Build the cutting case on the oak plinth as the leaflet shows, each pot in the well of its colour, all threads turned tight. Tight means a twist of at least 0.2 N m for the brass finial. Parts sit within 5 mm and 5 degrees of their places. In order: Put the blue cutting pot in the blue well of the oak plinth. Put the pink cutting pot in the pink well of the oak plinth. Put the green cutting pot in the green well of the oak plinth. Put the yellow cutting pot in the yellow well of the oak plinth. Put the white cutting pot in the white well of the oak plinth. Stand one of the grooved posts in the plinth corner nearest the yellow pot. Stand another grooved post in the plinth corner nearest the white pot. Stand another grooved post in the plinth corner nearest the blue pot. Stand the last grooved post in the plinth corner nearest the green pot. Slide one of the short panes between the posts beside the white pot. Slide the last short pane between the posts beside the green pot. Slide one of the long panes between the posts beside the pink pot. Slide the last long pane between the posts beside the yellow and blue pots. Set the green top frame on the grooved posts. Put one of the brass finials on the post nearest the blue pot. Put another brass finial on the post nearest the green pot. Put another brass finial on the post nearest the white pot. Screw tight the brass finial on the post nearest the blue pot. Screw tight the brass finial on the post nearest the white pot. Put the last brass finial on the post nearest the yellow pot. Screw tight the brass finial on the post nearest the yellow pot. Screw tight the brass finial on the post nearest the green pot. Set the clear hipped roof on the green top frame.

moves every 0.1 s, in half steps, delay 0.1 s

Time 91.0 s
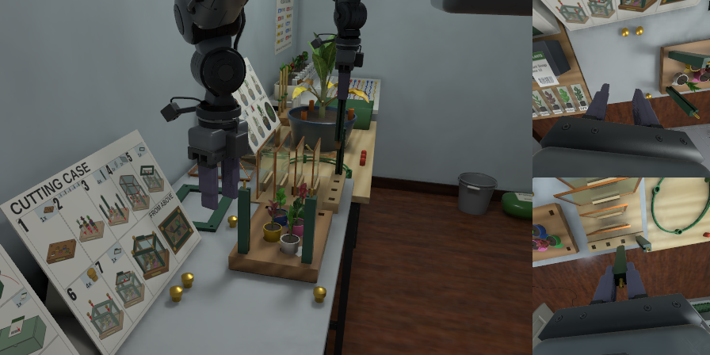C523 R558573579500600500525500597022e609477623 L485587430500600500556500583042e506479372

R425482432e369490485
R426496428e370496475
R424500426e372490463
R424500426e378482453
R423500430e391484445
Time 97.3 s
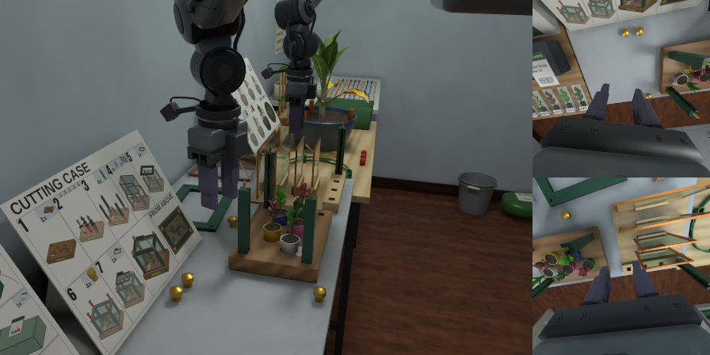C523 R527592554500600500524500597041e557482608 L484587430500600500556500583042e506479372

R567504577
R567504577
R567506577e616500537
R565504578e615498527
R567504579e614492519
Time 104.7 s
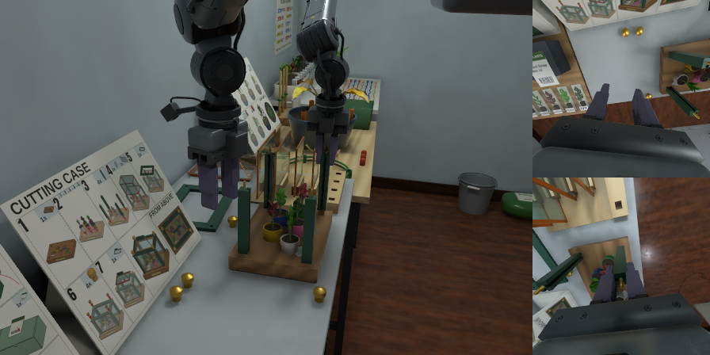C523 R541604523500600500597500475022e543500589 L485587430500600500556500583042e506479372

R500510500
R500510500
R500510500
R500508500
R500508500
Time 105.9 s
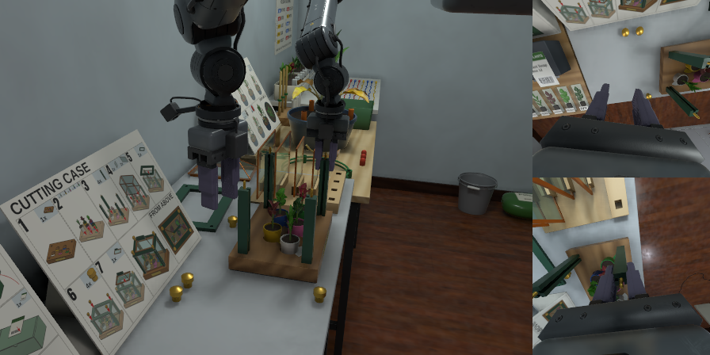C523 R541607523500600500597500475030e543502588 L485587430500600500556500583042e506479372

hold
R500496500
R500480500
R500458502
R501432508e494456515
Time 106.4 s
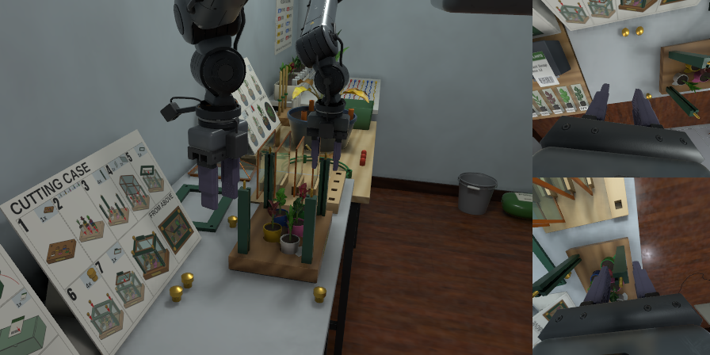C523 R541606523500600500597500475041e543501589 L485587430500600500556500583042e506479372

R501418520500500500484e500442526
R502444557
R503480589
R505496606
R503500606
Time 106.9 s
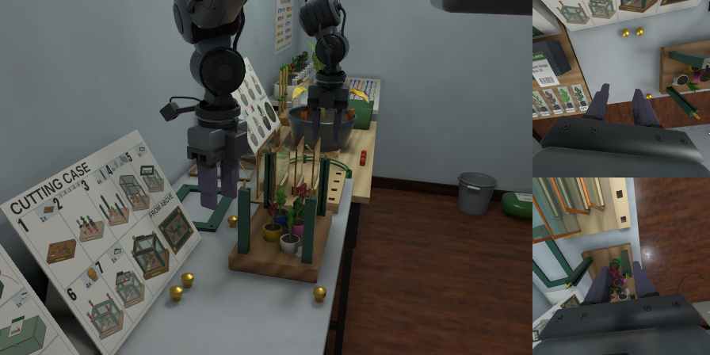C523 R542591535500600500597500475041e550490601 L484587430500600500556500583042e506479372

R505500606e590468562
R505500606
R503500606
R503506602
R504532583
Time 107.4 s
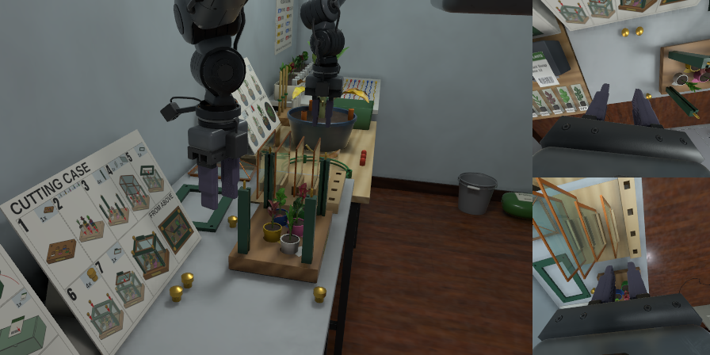C523 R543591564500600500597500475025e576482618 L485587430500600500556500583042e506479372

R501558559
R502560529
R501548508
R500526500
hold
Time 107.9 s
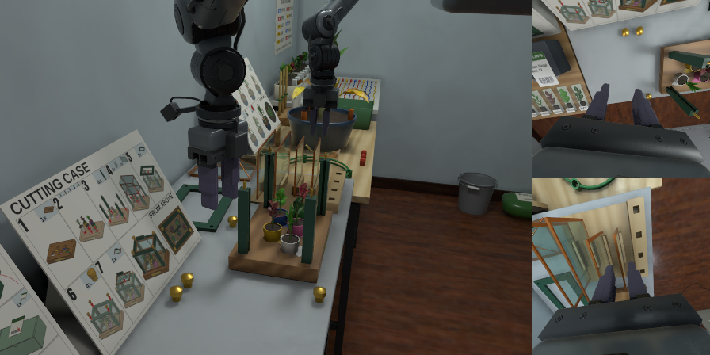C523 R543603578501600500597499475025e583486619 L485587430500600500556500583042e506479372

hold
R498510498
R497522495e481506493
R497536493
R497542495
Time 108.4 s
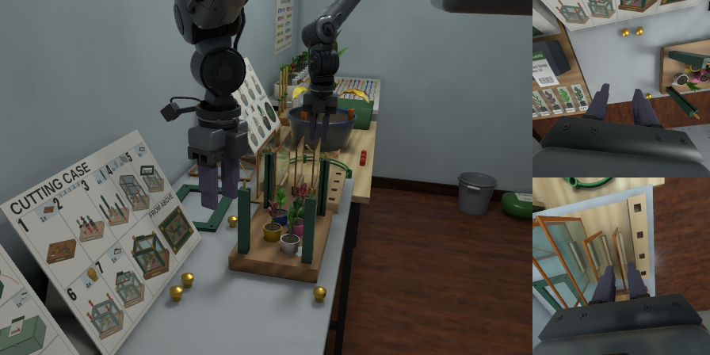C523 R543607577500600500597500475025e581487618 L485587430500600500556500583042e506479372

R498538498
R498526500
R500514500
hold
hold
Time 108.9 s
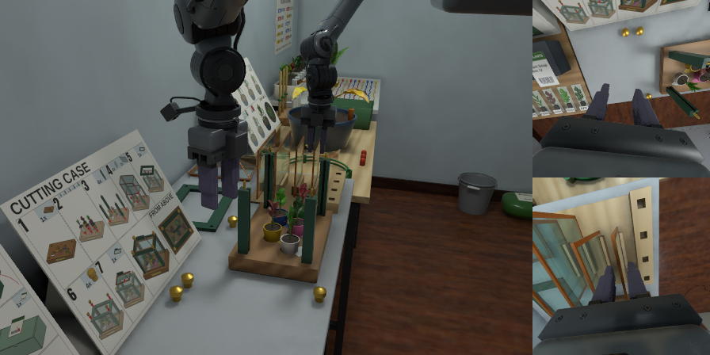C523 R542615577500600500597500475025e577492616 L485587430500600500556500583042e506479372

R500498500500500500476
hold
hold
hold
hold
hold
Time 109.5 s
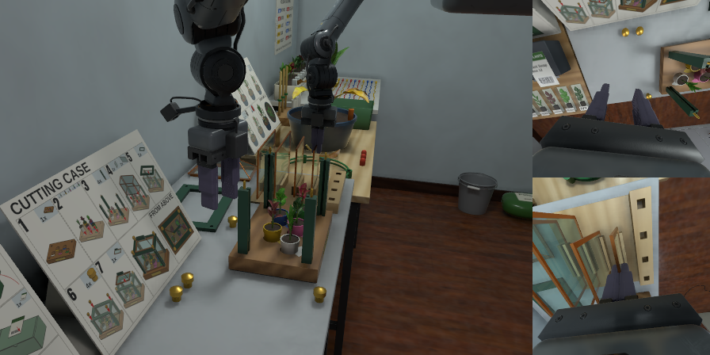C523 R542615577500600500597500475004e577492616 L485587430500600500556500583042e506479372

hold
hold
R500482500
R500458500
R498432500
R500414500
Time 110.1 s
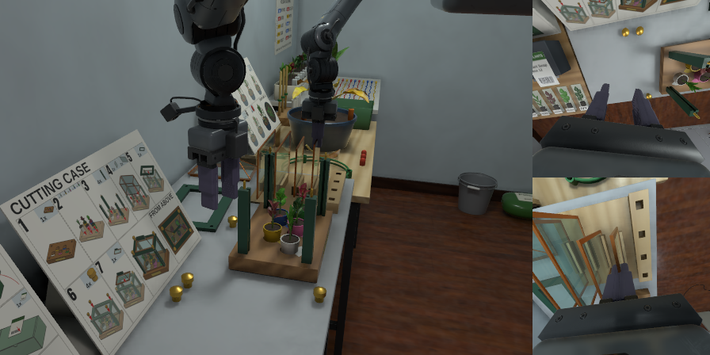C523 R543609577500600500597500475003e579489617 L485587430500600500556500583042e506479372

R500402500e532452517
R500396500500500500500e532454513
R500392500e533460509
R499394496500498500500e527464506
R494398483500492500500e508462503
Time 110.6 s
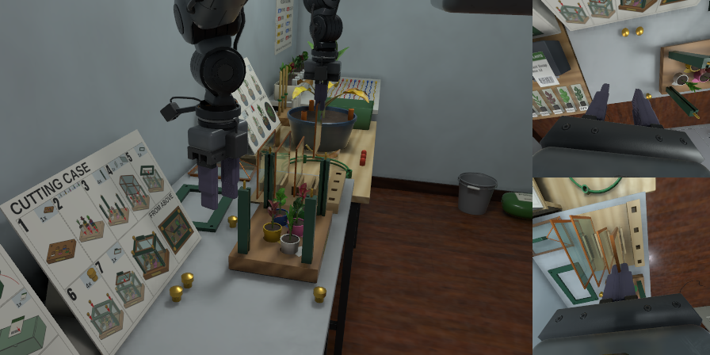C523 R542580577499600500597501475003e589478622 L485587430500600500556500583042e506479372

R489408464500484498500e479466495
R479432438500474498500e445474490
R472456415498464500500e411476473
R468478400498458500500e389472459
R467492396498456500500e381470446
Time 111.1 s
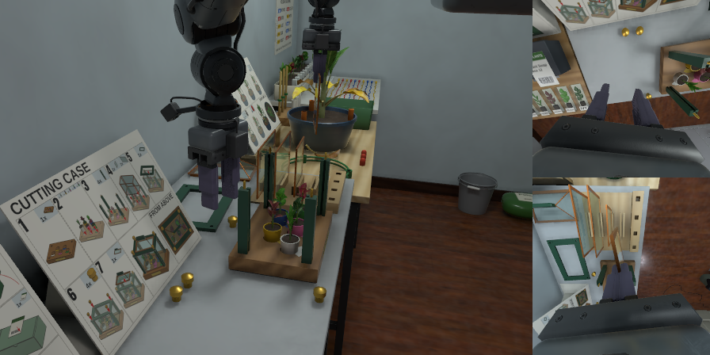C523 R537561561500600500600500499003e579469619 L485587430500600500556500583042e506479372

R469500398498456500500e388482437
R467498398498458500500e397488432
R467498398498458500500e404496423
R467500398498456500500e411494416
R469500398498456500500
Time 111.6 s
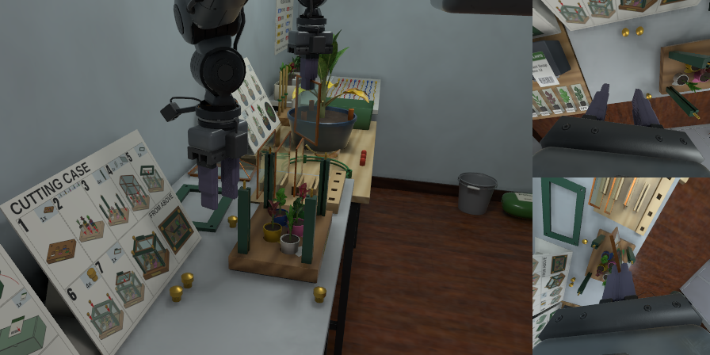C523 R528561532501600499592500540003e548464601 L484587430500600500556500583042e506479372

R469498398498456500500
R469500398498456500500
R466500400498456500500
R468500400498456500500
R469498398498458500500e462492399
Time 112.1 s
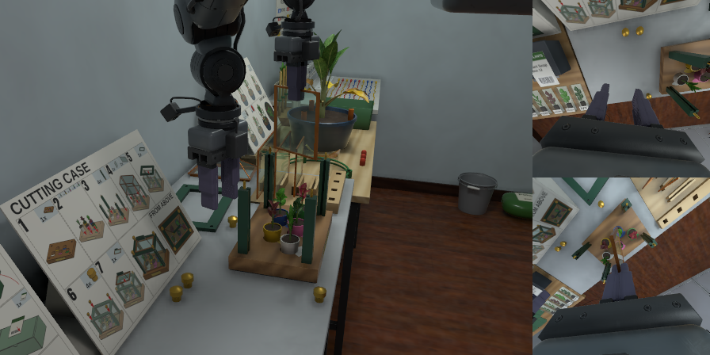C523 R519561504502600498566500575003e529464575 L485587430500600500556500583042e506479372

R469498398500458500500
R468500400500458500500
R470504405498458500500
R472510415498462500500
R482520447500478500500
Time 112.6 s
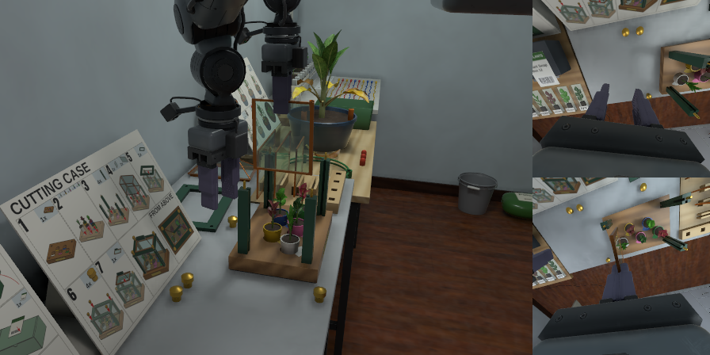C523 R511562476504600499531500595003e521464546 L485587430500600500556500583042e506479372

R493526481500492500500
R500524498
R500518502
R500510500
hold
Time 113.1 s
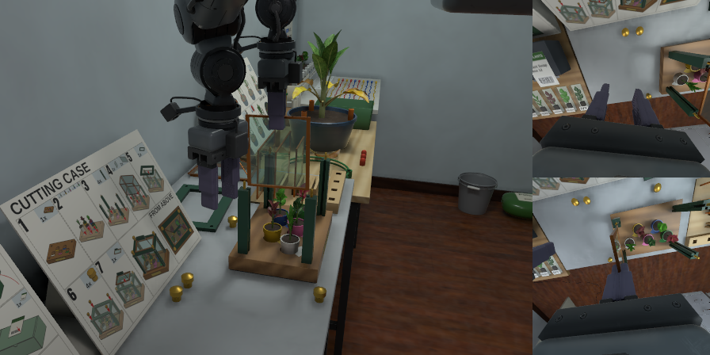C523 R509568472505600499524500597003e521467538 L485587430500600500556500583042e506479372

hold
hold
R500504502
R500508502
R500510500
R500510500
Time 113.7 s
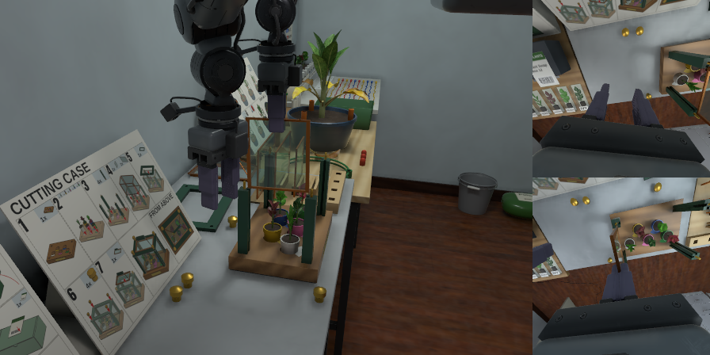C523 R509569472505600499524500597003e521468538 L485587430500600500556500583042e506479372

R498506502
R496502501
R496504501
R498506500
R500508500
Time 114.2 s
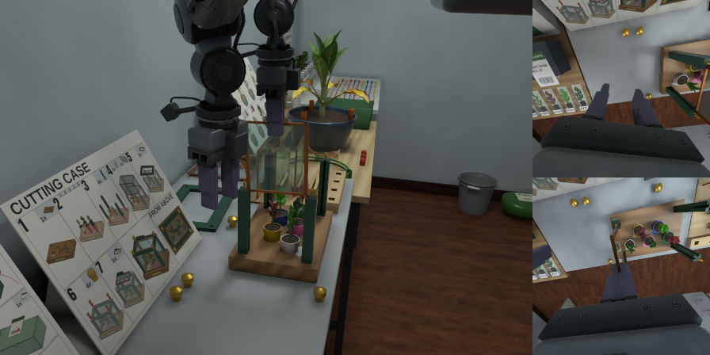C523 R509571472505600499524500597003e521469537 L485587430500600500556500583042e506479372

R502508500
hold
hold
hold
R502516498501500504500
R507532497501500506500
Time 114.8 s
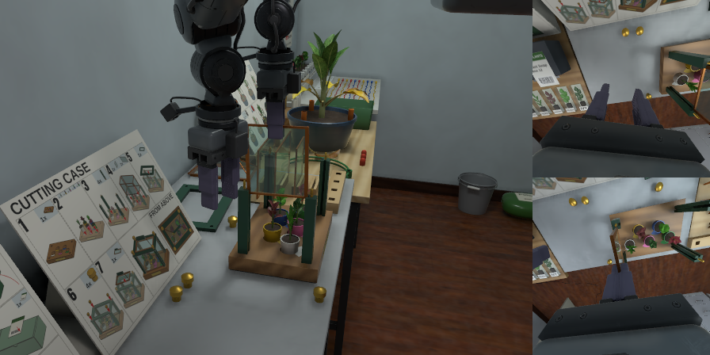C523 R509572472505600499524500597003e521470537 L485587430500600500556500583042e506479372

R509548495501500506500e500522484
R504560499
R502568498500500502500
R500572500e505558493
R500574500e510576501
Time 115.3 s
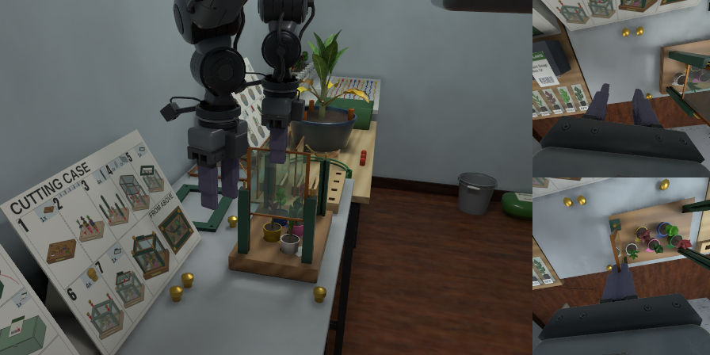C523 R510586471500600500524500597003e521478533 L485587430500600500556500583042e506478372

R500572500e514580502
R500564500e513560494
R500552500e513548496
R500534500e510538499
R500520502e508526501
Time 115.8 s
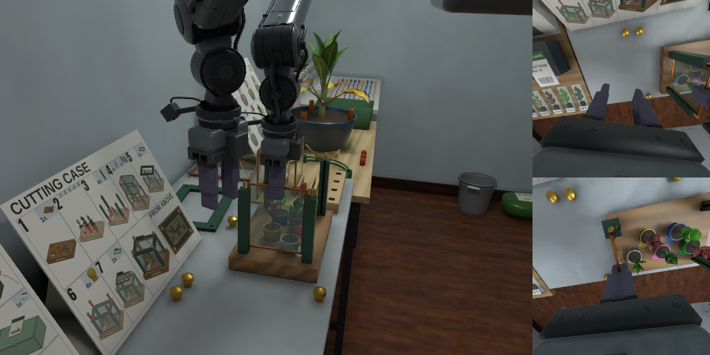C523 R510605471500600500524500597003e524497532 L485587430500600500556500583042e506479372

R498510500
hold
hold
hold
R500500500500500500500
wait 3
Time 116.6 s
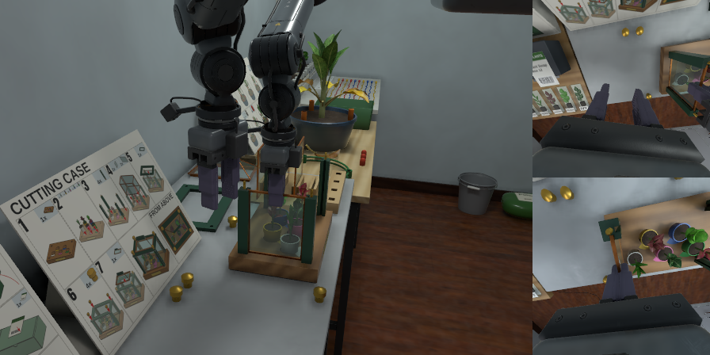C523 R510608471500600500524500597003e525500532 L485587430500600500556500583042e506479372

R500500500500500500521
hold
hold
hold
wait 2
R500494500
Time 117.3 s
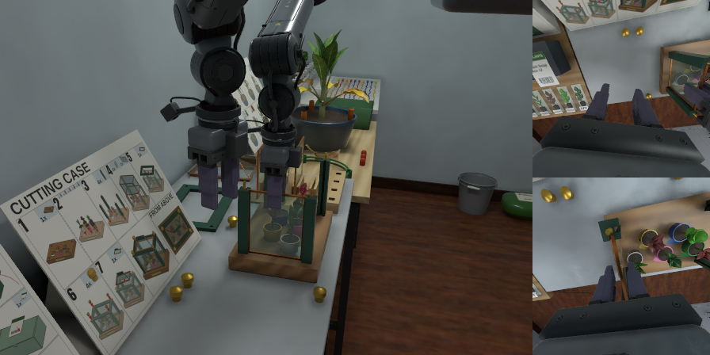C523 R510608471500600500524500597024e525500532 L485587430500600500556500583042e506479372

R500476500
R500452502
R501426508500502500500
R506424527500510500500
R513454565500524500500
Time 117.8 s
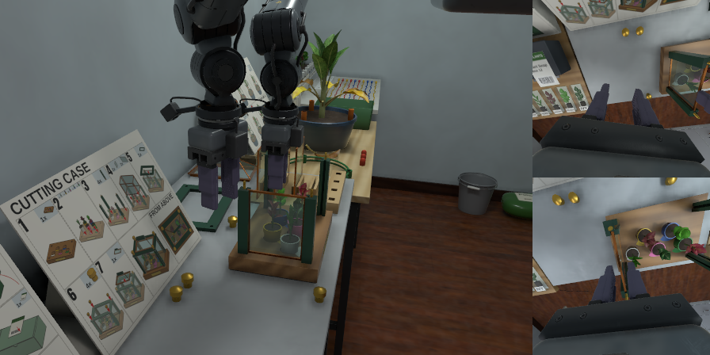C523 R510595473500600500526500597024e523494536 L485587430500600500556500583042e506479372

R518484594500534500500
R519498604500536500500
R519500602500538500500
R519502602500538498500e528496597
R519502602500538498500e533492592
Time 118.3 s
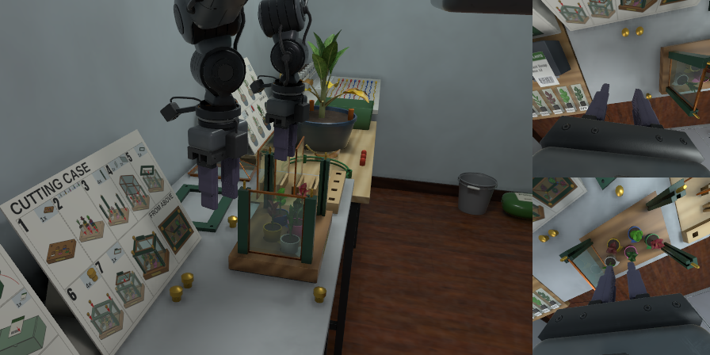C523 R515591498499600500556501583024e526492562 L485587430500600500556500583042e506479372

R519500602500538500500e541492593
R521500602500536500500
R519502602500536498500
R519502602500538498500
R519500602500538500500
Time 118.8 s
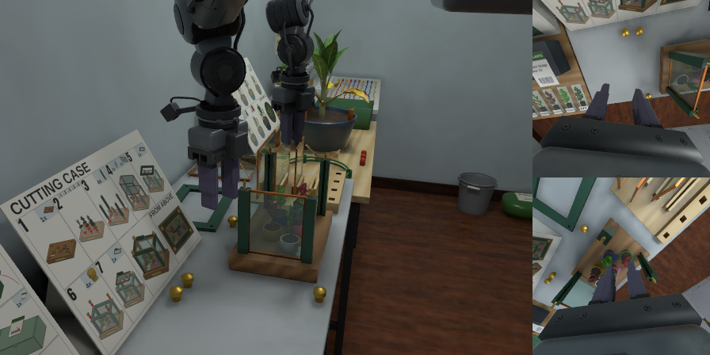C523 R520591527500600500582500558024e539490588 L485587430500600500556500583042e506479372

R519500602500538500500
R519500602500536500500e573482567
R519500602500536500500
R519500602500538500500
R520500600500538500500
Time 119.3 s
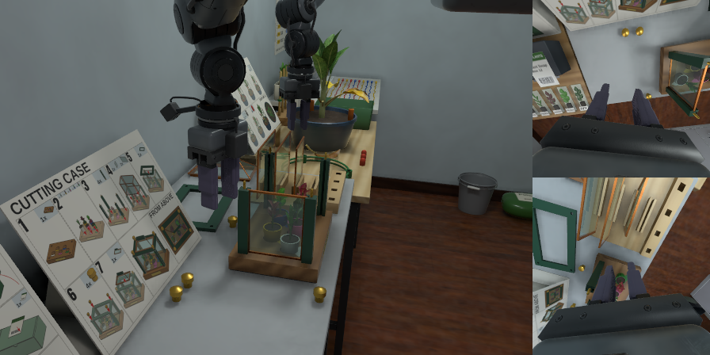C523 R526591556500600500597500525024e559486608 L484587430500600500556500583042e506479372

R519500602500538500500
R516514593500538500500
R513542573500540498500e536506513
R509560546502538498500e510516501
R503556521502528500500e497522495
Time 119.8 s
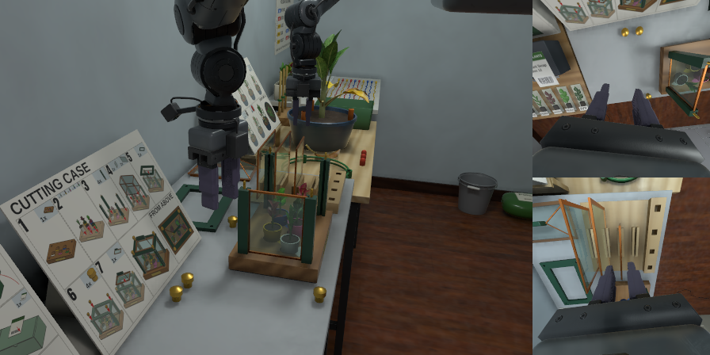C523 R530597580500600500599500487024e578485618 L485588430500600500556500583042e506479372

R501542504500518500500
R500520500
hold
hold
hold
R501510496
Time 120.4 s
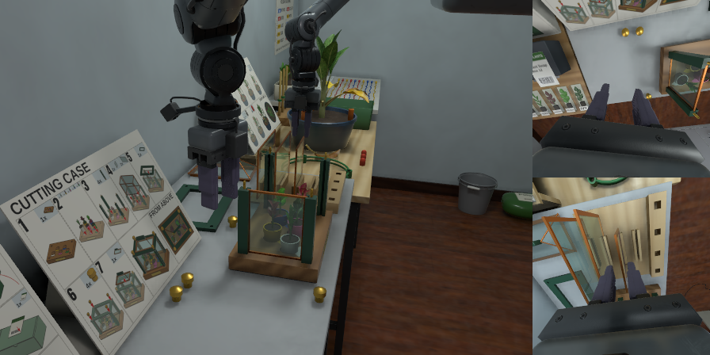C523 R531604581500600500597500476024e577489617 L485587430500600500556500583042e506479372

R499520494
R499536492
R499544494
R501538496
R498526500
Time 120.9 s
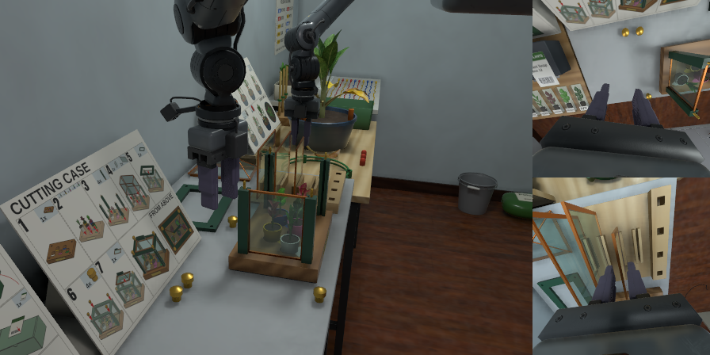C523 R531612580501600500597499476024e574493615 L485587430500600500556500583042e506479372

R498514500
R500504500500500502500
hold
R502500500500500500476
hold
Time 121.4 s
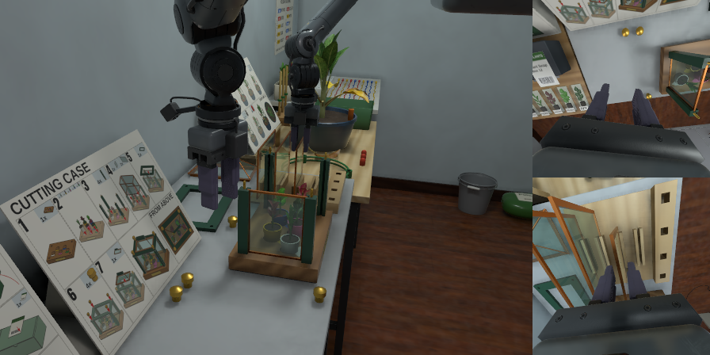C523 R530615580500600500597500476024e574495614 L485587430500600500556500583042e506479372

hold
hold
hold
hold
R500500500
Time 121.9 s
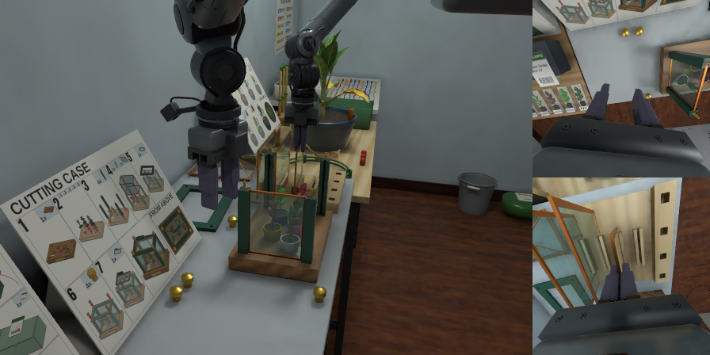C523 R530615579500600500597500476004e573495614 L485587430500600500556500583042e506479372

hold
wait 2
R500482500
R500460500
R500434502
R500416502e520456517
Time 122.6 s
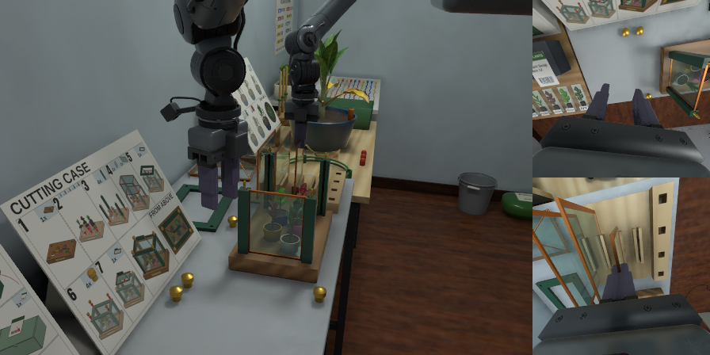C523 R530611579500600500597500476003e575493615 L485587430500600500556500583042e506479372

R500404500e522450517
R500398500e526454516
R500396500e526458514
R500398498e519460509
R498400486500488500500
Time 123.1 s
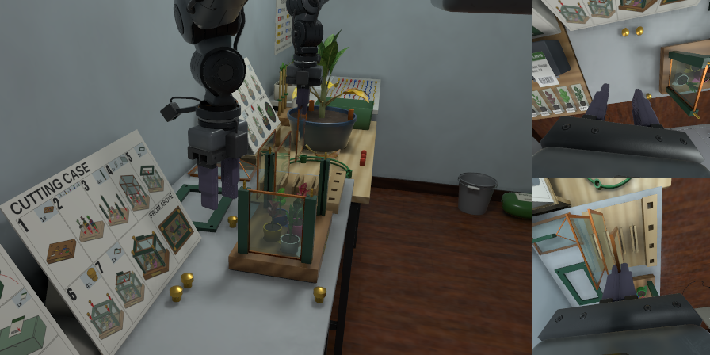C523 R530584580499600500597501476003e582481620 L485587430500600500556500583042e506479372

R496406471500474500500
R492428448498458498500e469464493
R488452431498444498500e442454481
R489474426498436500500e437458476
R491488428498436500500e437478472
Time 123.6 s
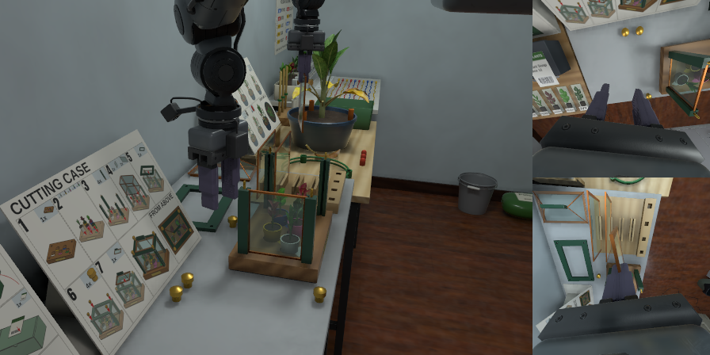C523 R529562569500600499600500507003e577470618 L485587430500600500556500583042e506479372

R491496428498436500500e436490468
R489500426498436500500e433490464
R489500426498438498500
R491500426498438498500
R490500428498436498500
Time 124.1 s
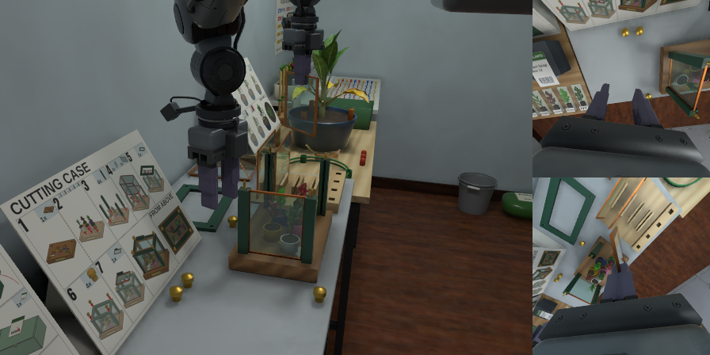C523 R526561548502600498577500564003e558465609 L485587430500600500556500583042e506479372

R489500428498438500500
R490506432498440500500
R493512440498446498500e449498446
R495520463498468498500
R498524486500488500500
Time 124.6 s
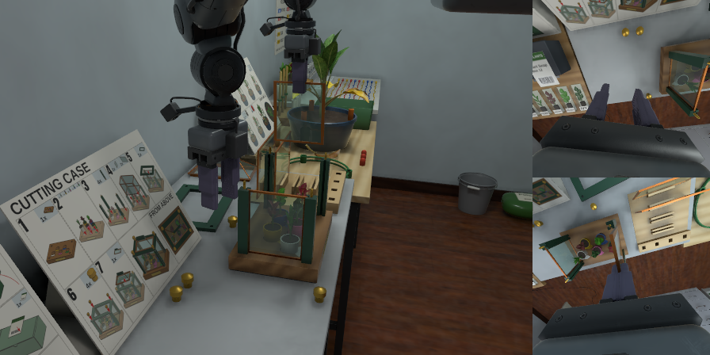C523 R524563529504600499529500596003e542465594 L485587430500600500556500583042e506479372

R500522498
R498516500
R498510500
hold
hold
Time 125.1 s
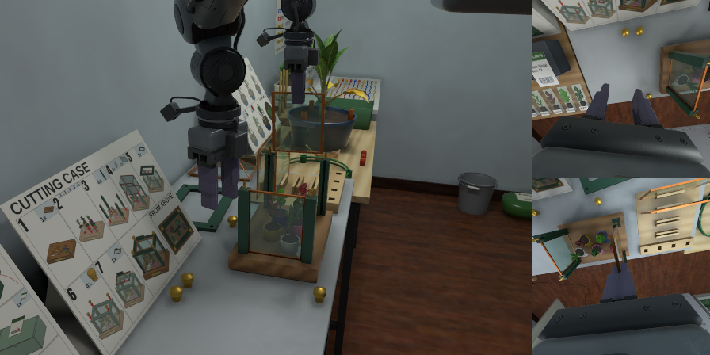C523 R523568527505600499524500597003e539468592 L485587430500600500556500583042e506479372

hold
R502500500
R502504500
R502508500
R502510500
R498508502
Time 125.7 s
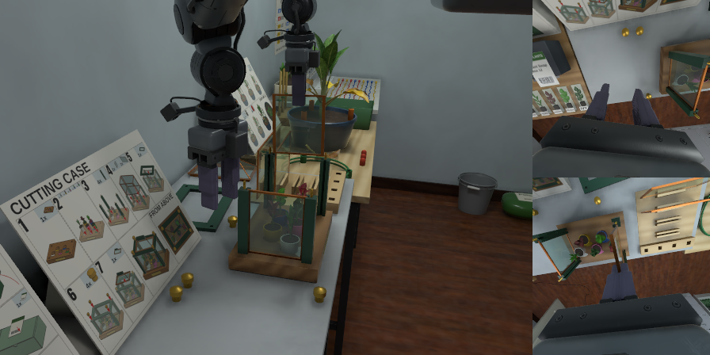C523 R524569527505600499524500597003e539469592 L485587430500600500556500583042e506479372

R496504501
R496504501
R498506500
R500508500
R502508500
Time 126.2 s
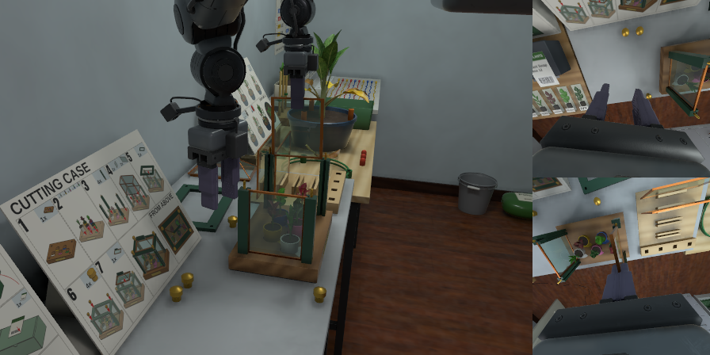C523 R523571527505600499524500597003e539470591 L485587430500600500556500583042e506479372

R502506500
hold
hold
hold
R502514498499500504500
R507532497501500506500
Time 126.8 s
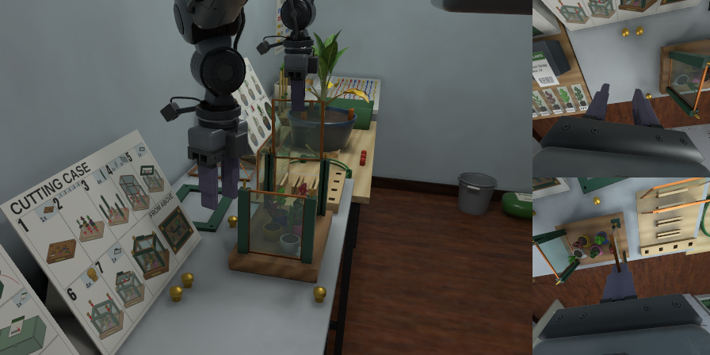C523 R523572528505600499524500597003e539471591 L485587430500600500556500583042e506479372

R509548497501500506500
R504560499501500504500
R502568500
R500572500e496542487
R500574500e496542485
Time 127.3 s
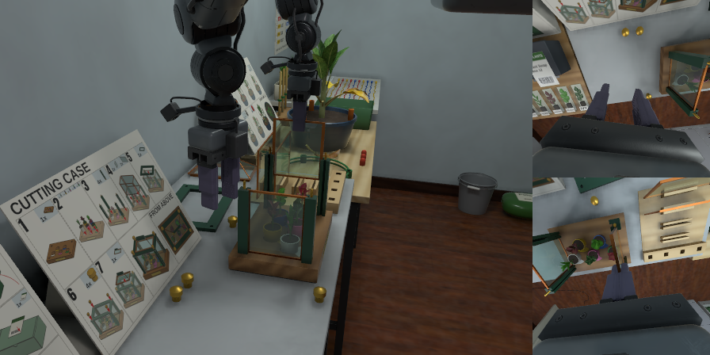C523 R524586527500600500524500597003e538481590 L485587430500600500556500583042e506479372

R500572500e498544486
R500562500e502542488
R500550500e501532490
R500534500e499520490
R500522500
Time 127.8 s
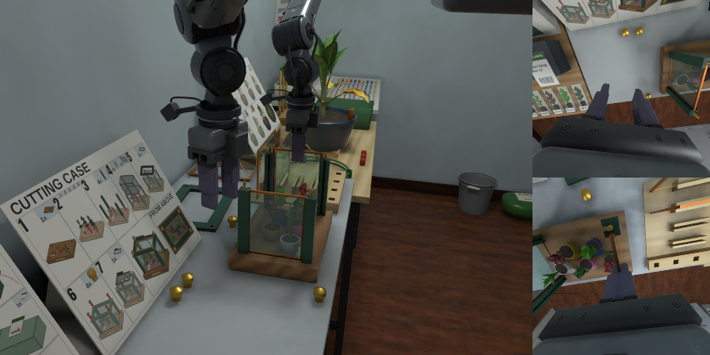C523 R524605527500600500524500597003e538492586 L485587430500600500556500583042e506479372

hold
R500502500
hold
hold
R502500500500500500521
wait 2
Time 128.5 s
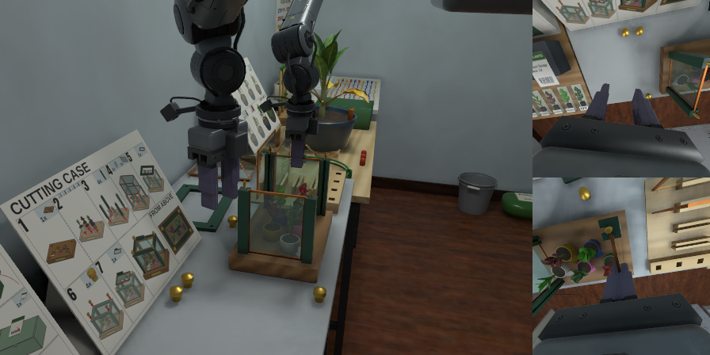C523 R524608527500600500524500597003e538494585 L485587430500600500556500583042e506479372

hold
hold
hold
R498498500
R498480500
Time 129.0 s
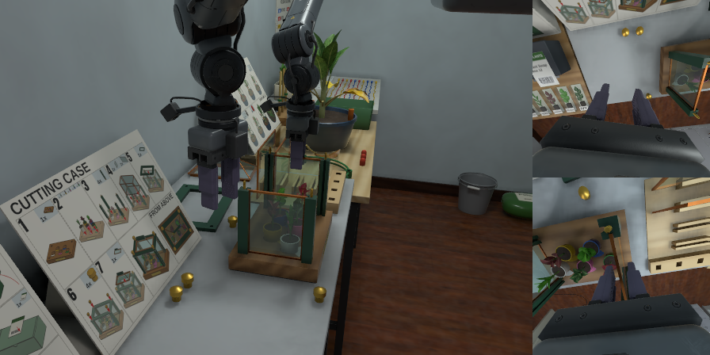C523 R525608527500600500524500597024e538494585 L485587430500600500556500583042e506479372

R500456502500502500500
R499430510500506502500
R498418524500514500500
R497444560500532500500
R496480592500550500500e558476569
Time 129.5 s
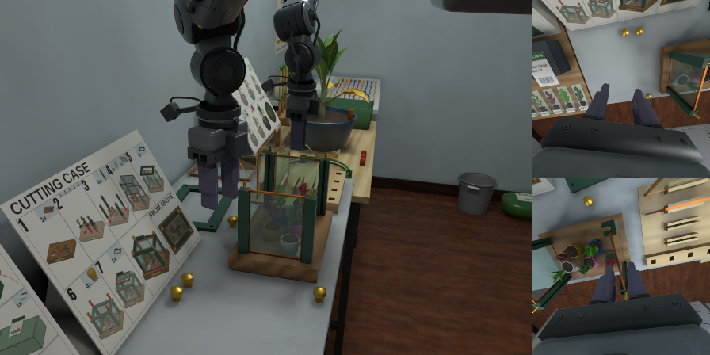C523 R524594530500600500529500596024e540485591 L485587430500600500556500583042e506479372

R498498609500560498500e567482569
R496500609500560498500
R494500608500560500500
R494500608500560500500
R496500607500560500500
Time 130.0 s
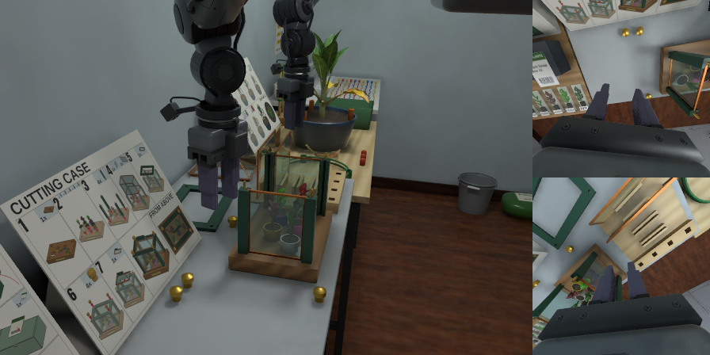C523 R523591558500600500574500567024e558481609 L484587430500600500556500583042e506479372

R496500607500560500500
R496502609500560500500e553490526
R495506604502560500500
R496530580502562500500
R498556552500560500500
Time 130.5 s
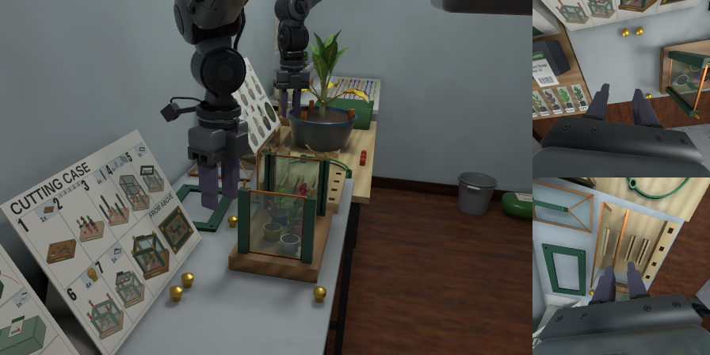C523 R522591588500600500599500514024e575479617 L485587430500600500556500583042e506479372

R498560524500546500500
R499548506500532500500
R500528498500516500500
hold
hold
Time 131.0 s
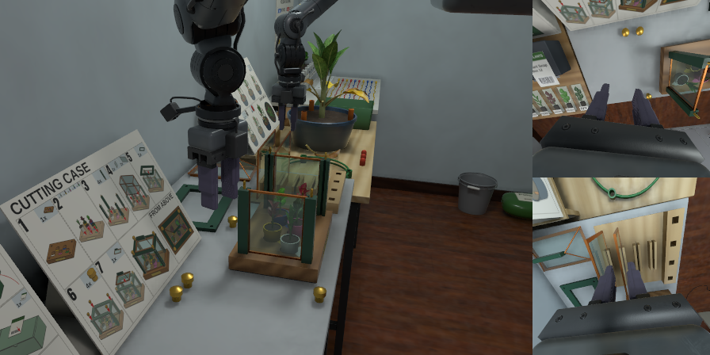C523 R522604595500600499597500476024e574487616 L485587430500600500556500583042e506479372

hold
R496506485
R491514468
R485528449
R484540443
